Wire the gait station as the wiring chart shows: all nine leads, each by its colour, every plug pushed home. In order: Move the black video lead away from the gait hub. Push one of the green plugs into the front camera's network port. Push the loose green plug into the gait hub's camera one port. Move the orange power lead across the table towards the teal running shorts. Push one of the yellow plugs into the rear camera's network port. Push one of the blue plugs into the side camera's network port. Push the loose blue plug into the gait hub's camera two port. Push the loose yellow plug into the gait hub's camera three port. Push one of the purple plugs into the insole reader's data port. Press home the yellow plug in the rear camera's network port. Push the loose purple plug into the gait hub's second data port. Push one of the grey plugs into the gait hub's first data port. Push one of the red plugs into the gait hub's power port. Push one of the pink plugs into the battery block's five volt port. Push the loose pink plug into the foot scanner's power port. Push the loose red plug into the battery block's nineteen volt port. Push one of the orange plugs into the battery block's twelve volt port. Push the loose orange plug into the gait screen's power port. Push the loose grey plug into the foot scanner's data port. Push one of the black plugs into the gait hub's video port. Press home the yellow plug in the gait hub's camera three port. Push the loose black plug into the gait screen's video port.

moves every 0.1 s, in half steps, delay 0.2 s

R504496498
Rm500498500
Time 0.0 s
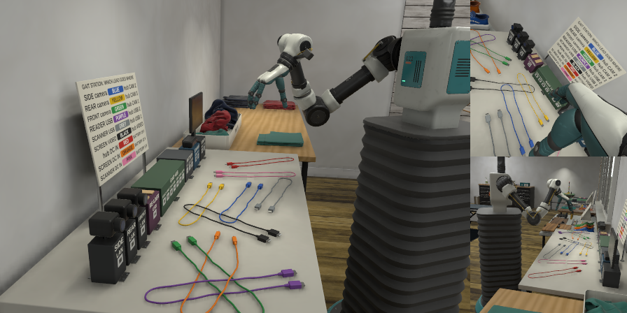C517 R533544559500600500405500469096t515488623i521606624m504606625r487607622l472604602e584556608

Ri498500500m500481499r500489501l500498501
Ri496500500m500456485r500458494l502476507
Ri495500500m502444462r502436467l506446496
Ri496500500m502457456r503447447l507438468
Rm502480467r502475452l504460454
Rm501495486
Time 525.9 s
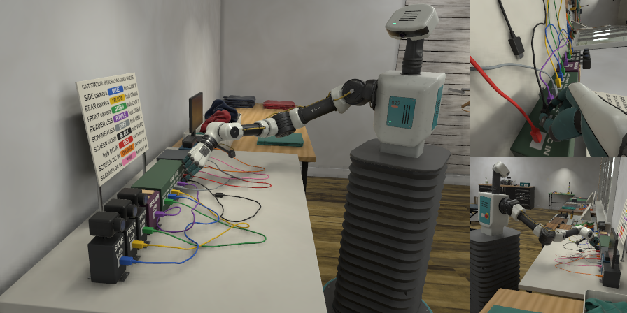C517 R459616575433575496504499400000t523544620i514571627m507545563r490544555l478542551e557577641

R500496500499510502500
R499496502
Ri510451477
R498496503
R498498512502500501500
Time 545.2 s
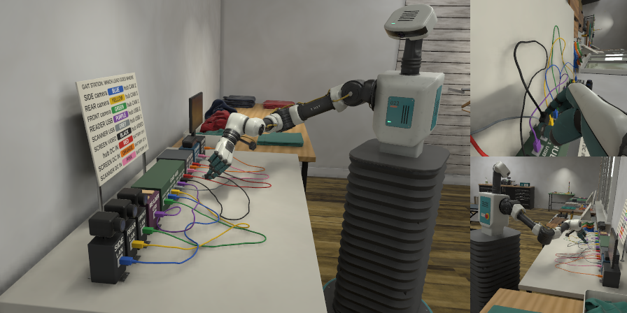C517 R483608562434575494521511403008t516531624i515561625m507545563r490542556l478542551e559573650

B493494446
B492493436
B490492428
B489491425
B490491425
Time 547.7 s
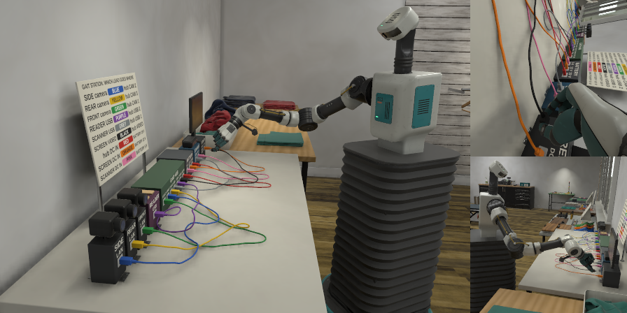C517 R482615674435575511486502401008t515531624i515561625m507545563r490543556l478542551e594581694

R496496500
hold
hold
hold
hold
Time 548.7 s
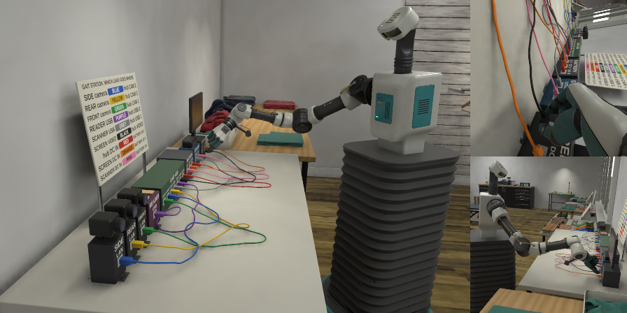C517 R475616675434575506489498401008t515531624i515561625m507545563r490543556l478542551e587581687

hold
hold
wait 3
R504494500
hold
hold
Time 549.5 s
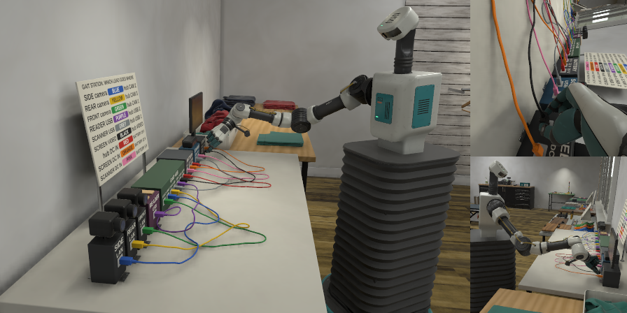C517 R474616675434575505489498401008t515531624i515561625m507545563r490543556l478542551e586580686

hold
R501494498
R497496498
R494496499
R493496501
R496494500
Rt502518494i503484494
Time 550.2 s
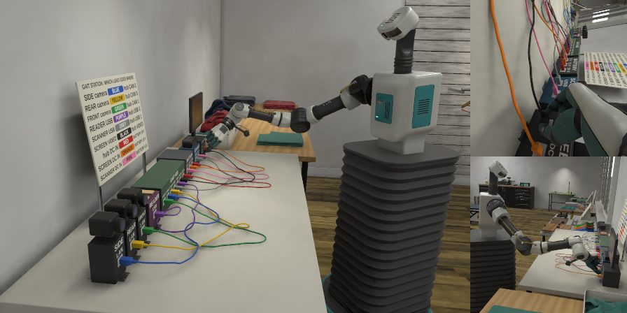C517 R473616676434575505489498401008t515531624i515561625m507545563r490543556l478542551e584580685

Rt502521493i503481493
Rt502524491i504478491
Rt502527490i504475490
R500496500t503531486i506471486
Rt504537481i506464480
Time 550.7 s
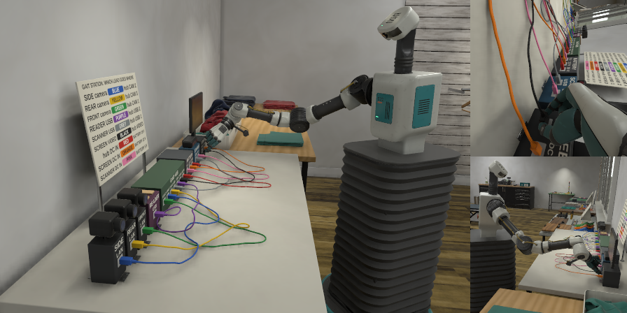C517 R473616676434575505489498401007t516531624i515561625m507545563r490543556l478542551e583579684

R500496500500500500500t505538481i504463479
Ri507462479
hold
hold
R500496504
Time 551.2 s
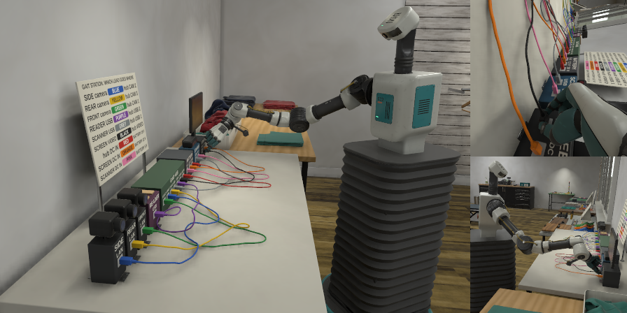C517 R473616676434575505489498401006t517532623i516561625m507545562r490543556l478542551e583579684

R499496506500498500500
R495496509500496500500
R491498508502496501500
R486498508t503536482i508462479
R486498508501498503500
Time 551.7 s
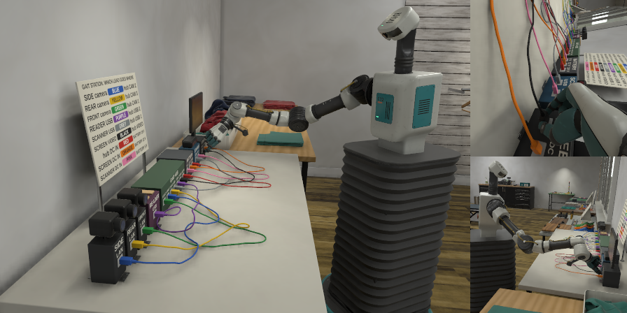C517 R472616676434575503491497400006t517533623i515562625m507545562r490543556l478542551e581578683

R485498510501498503500
R483498509502498501500
R485498510502496501500
R490498510502494501500
R491498508501496503500
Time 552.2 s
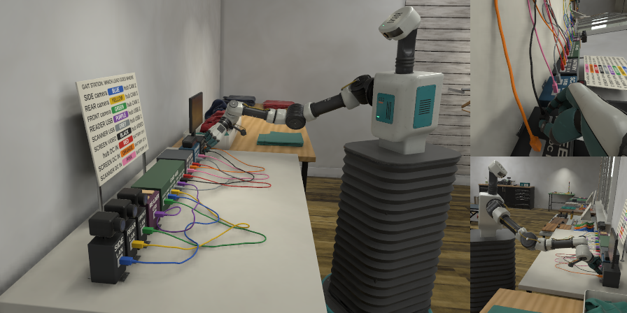C517 R471616677434576501496497400004t518535623i516564626m507545562r490543556l478542551e576573678

hold
hold
R503496499
R513494494
R513494494
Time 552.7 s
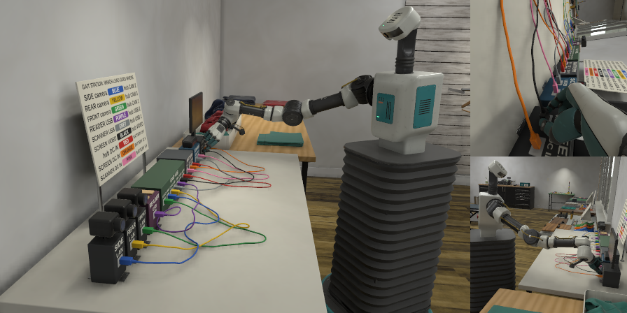C517 R470616678434575498500497400003t519537622i515566626m507545562r490543556l478542551e573570677

hold
hold
R506494494t503525489i506467486
R506494494t501509497i502488497
R506492494t500499500i500502500
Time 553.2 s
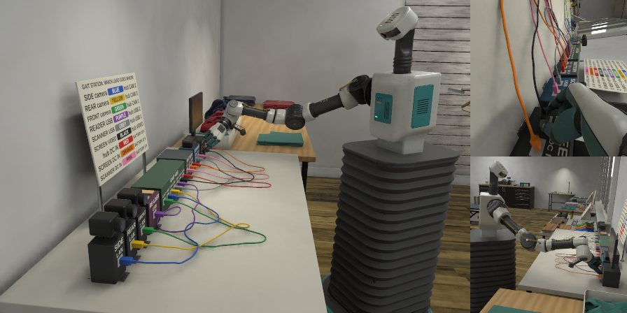C517 R471616677434575499499497400004t517536623i515565626m507545562r490543556l478542551e578575681

Rt500498499i500504500
R507490495t500497499i500506500
R511486497t499487500i500512499m500499505r500498503l500498504
R519476499t498485501i500507500m500498507r500497504l500499503
R528464500501500498500m499498508r500498506l501498506
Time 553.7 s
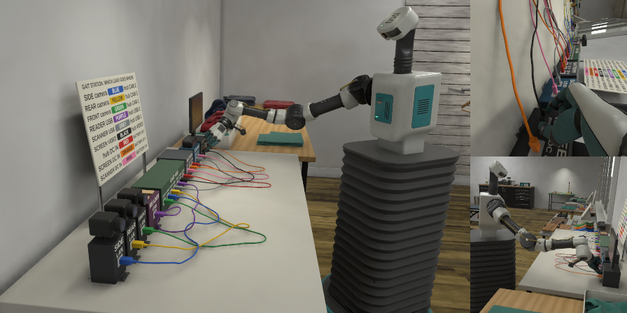C517 R472616677434575499499497400010t517531623i515568626m507545562r490543556l478542551e579575681

R541450493502498497500t499496501i500499500m499500506
R550436480501496494500m499500505l500500503
R545428461r500500502l500500502
R533426445500500500500m500500502r500500502
R523436444500502504500t500501500
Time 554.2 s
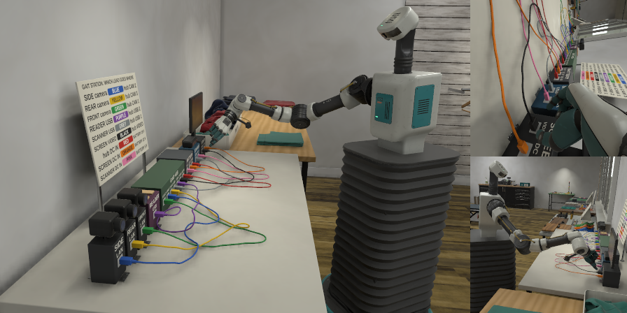C517 R479606675435576499500499400026t515518624i515574626m506543572r490540563l478539557e587575691

R515444449499502506500r500500502l501500501
R511456460r500500502l501500501
R510466471
R505478482
hold
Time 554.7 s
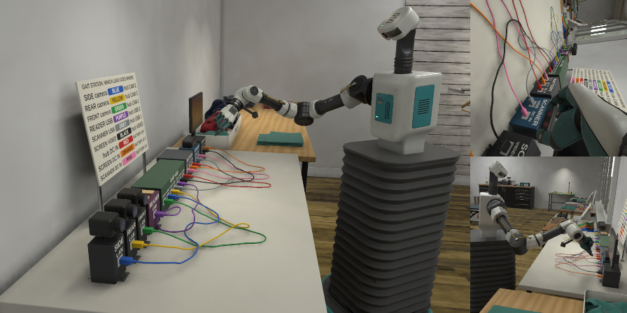C517 R485591662434575500499498400025t515519624i515575625m506543574r490540565l479539559e591574697

R503496499
hold
hold
hold
hold
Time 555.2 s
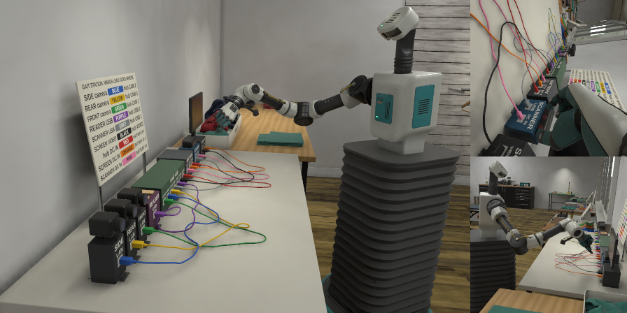C517 R485589660434575499499498400025t515519624i515575625m506543574r490540566l479539559e590574696

hold
hold
hold
hold
hold
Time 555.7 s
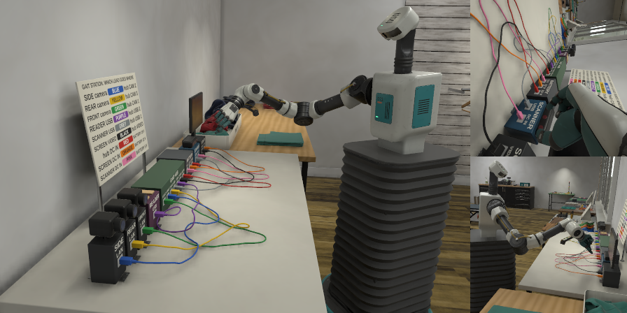C517 R485589660434575499499498400025t515519624i515575625m506543574r490540566l479539559e590574696

hold
hold
hold
hold
hold
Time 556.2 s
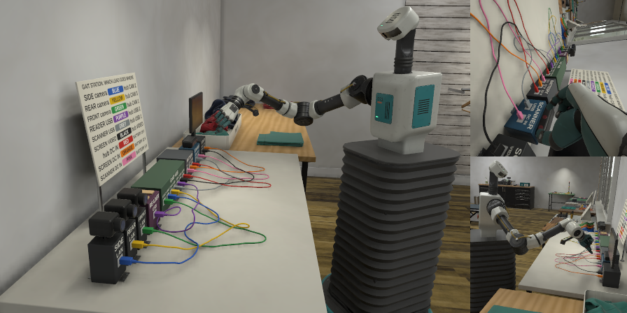C517 R485589660434575499499498400025t515519624i515575625m506543574r490540566l479539559e590574696

done
